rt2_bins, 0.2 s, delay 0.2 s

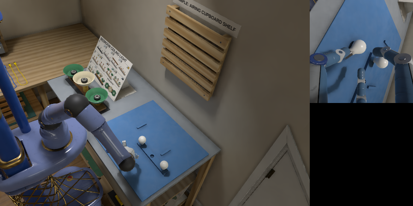R 333 -272 92, 35 61 -71, 89 1 46, 53, tips 0 -35 147, 30 17 146, -30 17 146. Base. Camera -50 -908 1200, 46 54 -70, 81 -58 8

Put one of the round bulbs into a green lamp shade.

0 136 141 134 71 158 153 159 128 128 128 128 128 128 128 128 128 128 128 128
